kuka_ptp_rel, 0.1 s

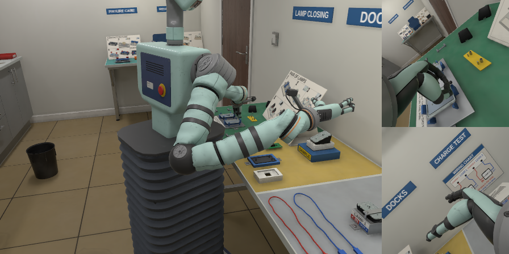R joints -44 23 60 131 124 -35 47, 229 -514 362, 86 51 5, 51 -86 5, 81, tips 13 -10 103, 18 89 104, 3 90 105. L joints 49 31 -62 85 63 -123 173, 514 186 34, 16 -7 -98, -35 -94 0, 0, tips 15 -33 90, 16 -43 92, 6 -38 52. Torso joints 308. Base. Camera -589 -999 652, 51 77 -38, 83 -56 -4

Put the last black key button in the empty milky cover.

R: PTP_REL {A1 0.06, A2 -0.09, A3 -0.08, A4 -0.05, A5 0.00, A6 -0.07, A7 -0.11}
L: PTP_REL {A1 -1.67, A2 -0.62, A3 1.81, A4 0.91, A5 -0.42, A6 -2.30, A7 -0.26}
